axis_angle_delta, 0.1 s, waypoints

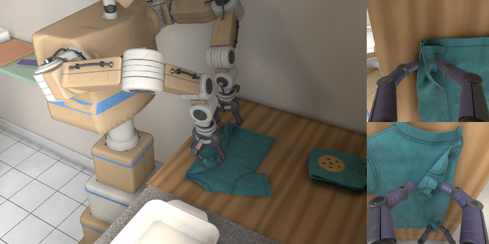R 386 -76 945, 2 21 -98, -99 11 0, 43, tips 0 -30 146, 0 30 146. L 374 142 930, 2 21 -98, 99 -11 -1, 30, tips 0 23 146, 0 -23 147. Base. Camera 679 -906 1720, -34 74 -58, 91 42 0

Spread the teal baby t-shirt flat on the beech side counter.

right position: 0.0 -0.1 0.0; rotation: -0.29 0.79 -0.55 0.2; gripper: 3.5; thumb: 0.0 0.3 0.0; index: 0.0 -0.3 0.0
left position: 0.0 -0.1 -0.1; gripper: 2.1; thumb: 0.0 -0.4 0.0; index: 0.0 0.4 0.0
base: 0.0 0.0 0.0
